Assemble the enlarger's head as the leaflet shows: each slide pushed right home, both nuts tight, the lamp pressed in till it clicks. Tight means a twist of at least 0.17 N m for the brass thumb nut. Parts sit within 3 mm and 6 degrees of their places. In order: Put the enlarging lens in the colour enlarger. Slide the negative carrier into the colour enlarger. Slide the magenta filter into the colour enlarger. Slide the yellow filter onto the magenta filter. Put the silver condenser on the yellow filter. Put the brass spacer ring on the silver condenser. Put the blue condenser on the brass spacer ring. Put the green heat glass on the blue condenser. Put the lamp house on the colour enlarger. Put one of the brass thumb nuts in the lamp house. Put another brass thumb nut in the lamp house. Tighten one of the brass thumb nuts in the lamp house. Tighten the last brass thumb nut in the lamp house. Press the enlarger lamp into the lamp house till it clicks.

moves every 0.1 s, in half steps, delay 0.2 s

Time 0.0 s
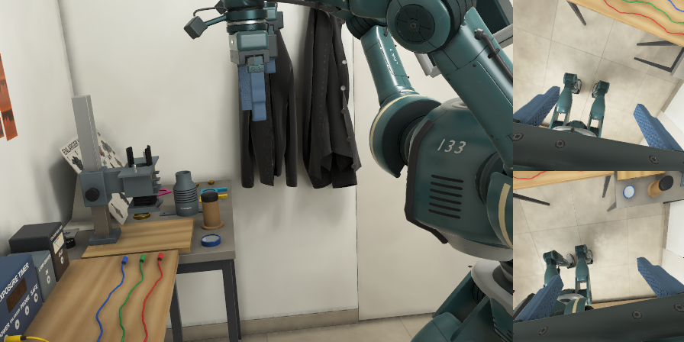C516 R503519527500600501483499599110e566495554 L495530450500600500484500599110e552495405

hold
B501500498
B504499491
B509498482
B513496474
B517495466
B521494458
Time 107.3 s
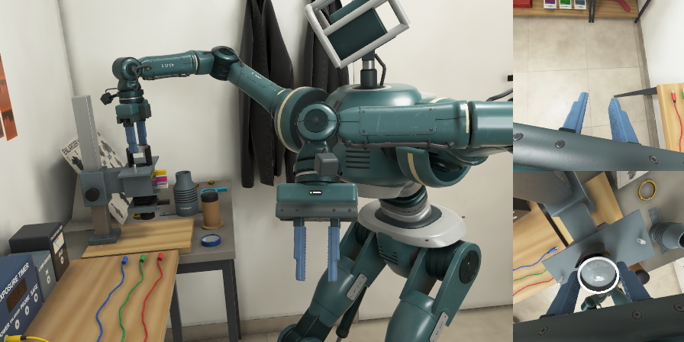C516 R413571579501600500519500598055e473520624 L513581399489587451402500521032e593536415

R500534500
R500528500
R500518500
R500510500
hold
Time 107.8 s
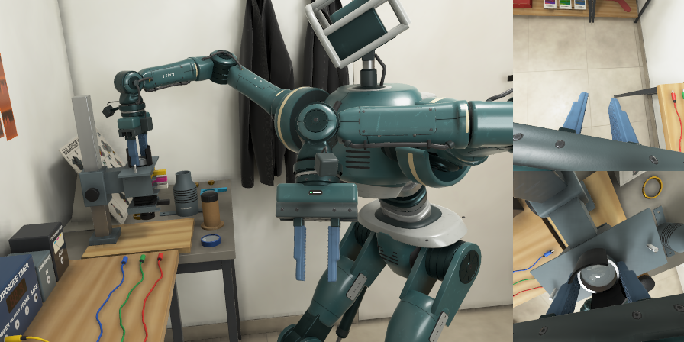C516 R413580579501600500519500598055e472522626 L513581399489587451402500521032e593536415

hold
R500500500500500500518
hold
hold
hold
hold
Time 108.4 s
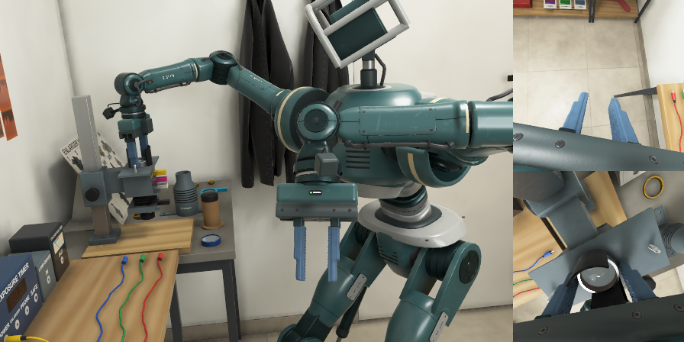C516 R413580579501600500519500598073e472522626 L513581399489587451402500521032e593536415

hold
R500484500
R500466500
R499448504501500503500
R495436511501502506500
R482434531502506511500
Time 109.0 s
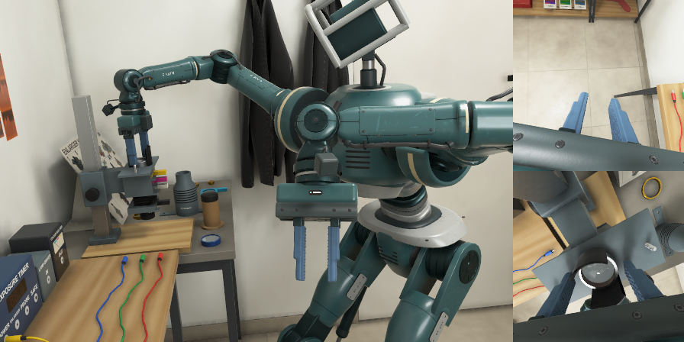C516 R413575579500600500519500598073e473520625 L513581399489587451402500521032e593536415

R466442555505508515500
R455468576505506515500
R448498586503506514503
R447524587502506511500
R451538585503506509500
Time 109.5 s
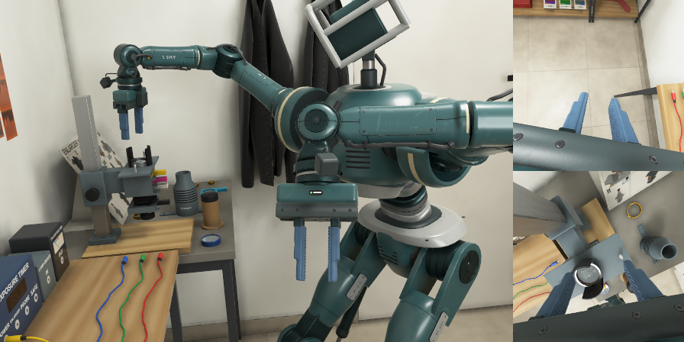C516 R405561593489599503524500597073e476520628 L513581399489587451402500521032e593536415

R454548580503504509500
R459558576504504508500
R464566572503504507500
R468572567501504506500
R473580559501504506500
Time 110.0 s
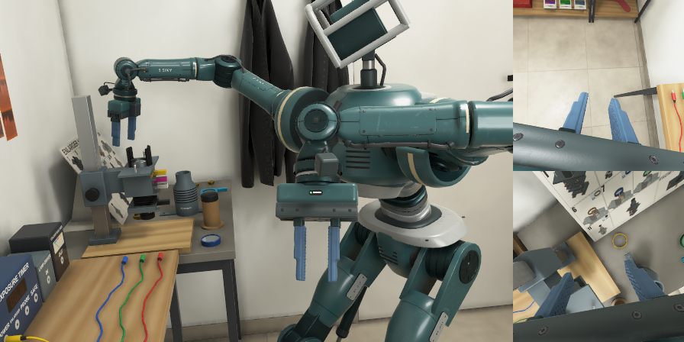C516 R392574616481598506529500596076e475529634 L513581399489587451402500521032e593536415

R479586553502504504500e496546517
R489590546502504504500
R497594537502504504500
R506596523502504504500
R517598511501504503500
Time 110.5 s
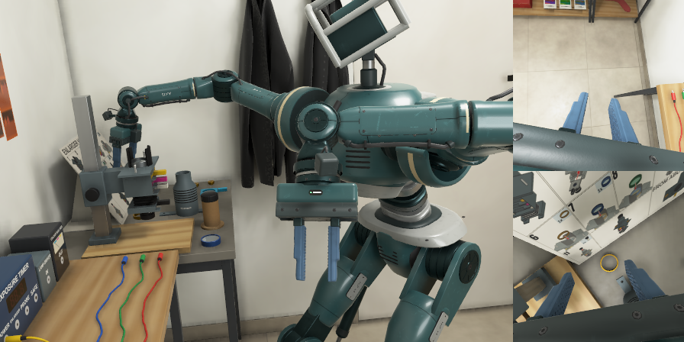C516 R387597631477597508532500595076e474541638 L513581399489587451402500521032e593535415

R526596500
R530588491499502502500
R525564488
R518540490500502500500
R508518496
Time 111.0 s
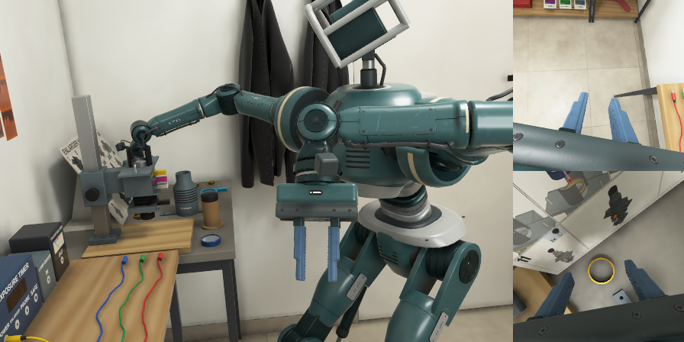C516 R393624632476597509535500594076e477551643 L513581399489587451402500521032e593535415

R503506499
hold
hold
R500512500
R497524501
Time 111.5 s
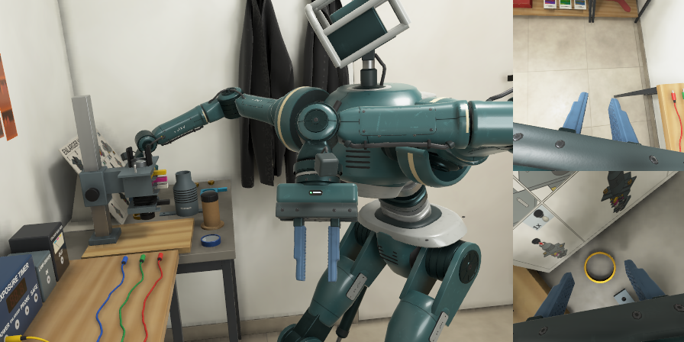C516 R394627632476597509536500593076e477552644 L513581399489587451402500521032e593535415

R496532502
R496532502
R499528502
R500520500
R502510501
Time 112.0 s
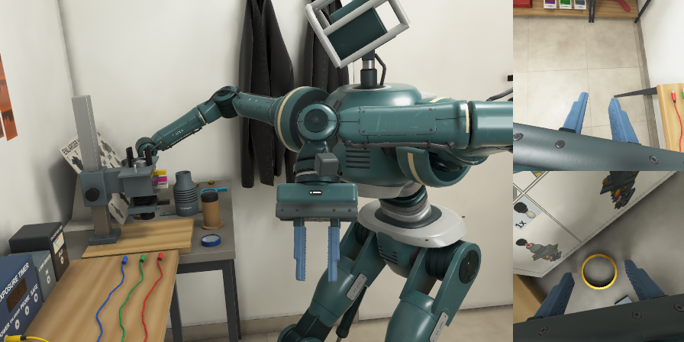C516 R393635632476597509536500593076e474550640 L513581399489587451402500521032e593535415

hold
R500500500
R500502500500500500470
hold
hold
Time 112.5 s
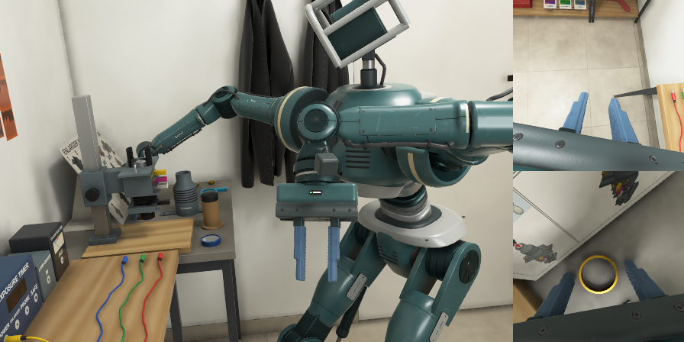C516 R393636632476597509536500593070e473550640 L513581399489587451402500521032e593535415

hold
hold
hold
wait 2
R500484500
R500464500
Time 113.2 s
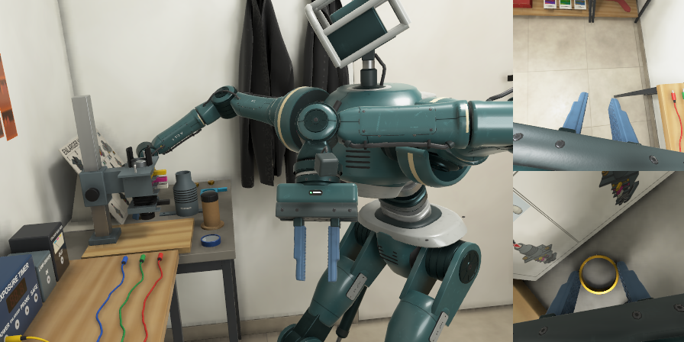C516 R393636632476597509536500593055e473550640 L513581399489587451402500521032e593535415

R507438504499498494500e523512523
R512418508496496488500
R516406505494494487500
R518398498496492488500
R518396490497492486500
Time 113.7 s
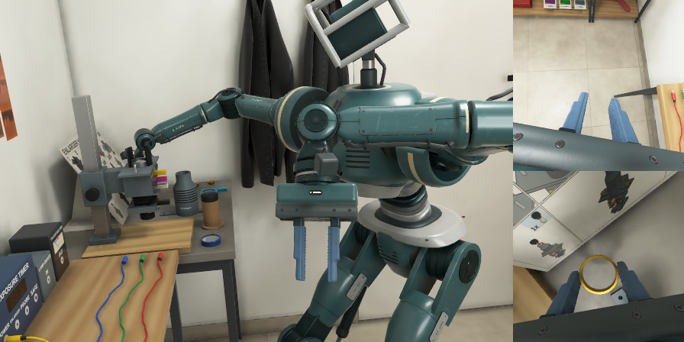C516 R395620633481598507534500594055e479553645 L513581399489587451402500521032e593535415

R517398482498492489500
R515398474498492492500
R513400466498492492500
R514404457499492494500
R514408449499492497500
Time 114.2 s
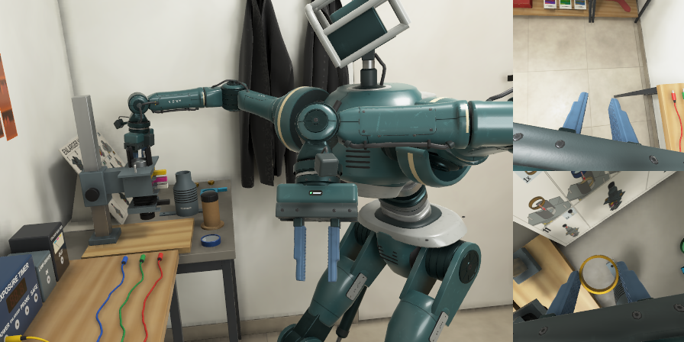C516 R400589627491600503526500597055e478541642 L513581400489587451402500521032e593535415

R516412443500492500500
R516420436500492500500
R515430426501490503500e495462475
R518440418501488506500e498466477
R520454412499488509500
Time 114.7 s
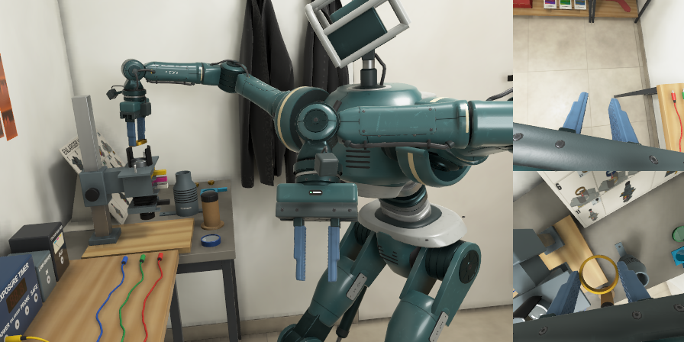C516 R404568612491600502519500598055e478528636 L513581399489587451402500521032e593535415

R521470406499488512500
R525496404501488513500
R525512411500488514500
R520518434498492513500
R513516458499494509500
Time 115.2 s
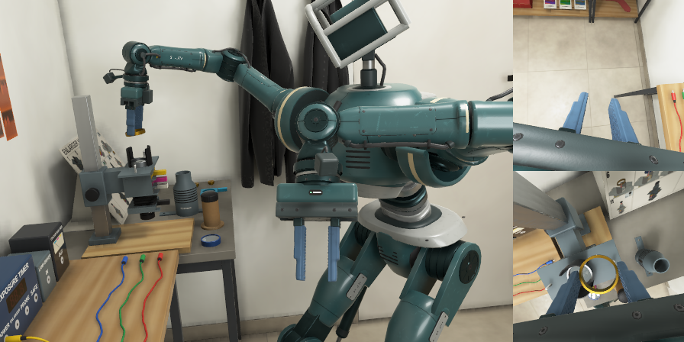C516 R410561587481598502507499600055e479520632 L513581399489587451402500521032e593536415

R506510480
hold
hold
hold
hold
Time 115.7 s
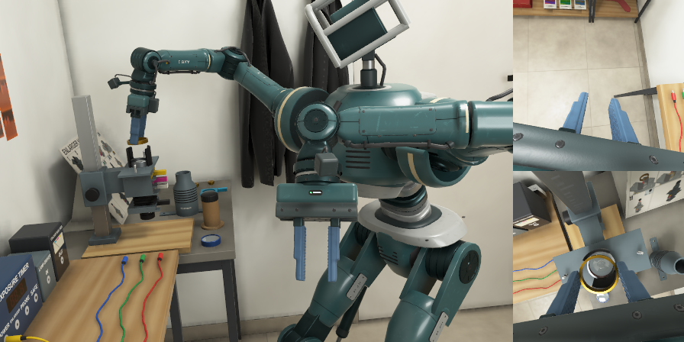C516 R413563579475597501503500600055e479520632 L513581399489587451402500521032e593536415

R499508502
R499514502
R499518502
R500516500
R500518500
R500524500
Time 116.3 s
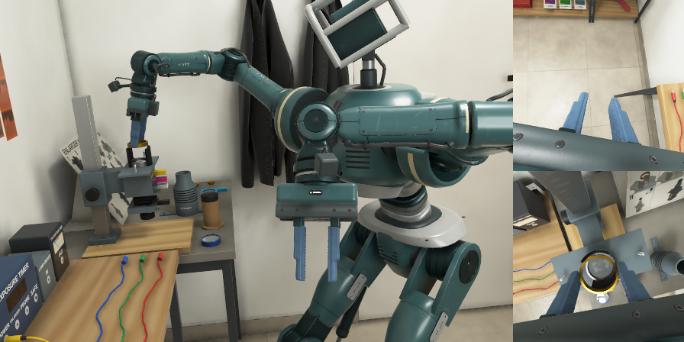C516 R412567579475597501503500600055e479521632 L513581399489587451402500521032e593536415

R500530500
R500530500
R500524500
R501518498
R500510500
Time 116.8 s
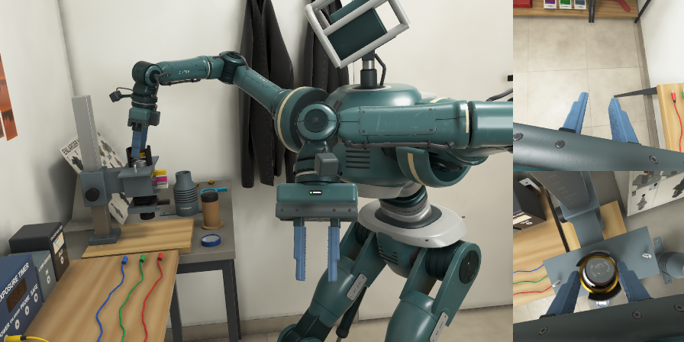C516 R412574579475597501503500600055e478524633 L513581399489587451402500521032e593536415

hold
hold
R500500500500500500517
hold
hold
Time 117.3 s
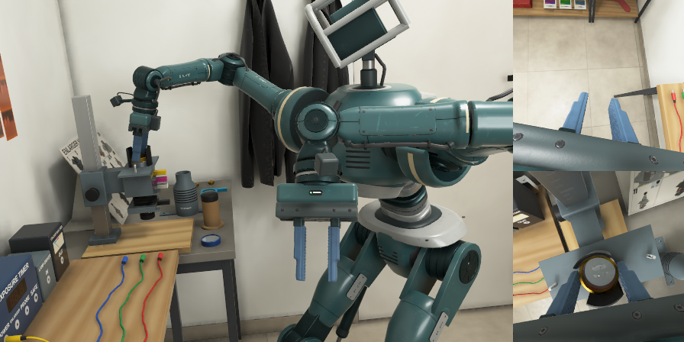C516 R412575579475597501503500600055e478524634 L513581399489587451402500521032e593536415

hold
hold
hold
R500484500
R502466501
R511452502499500497500
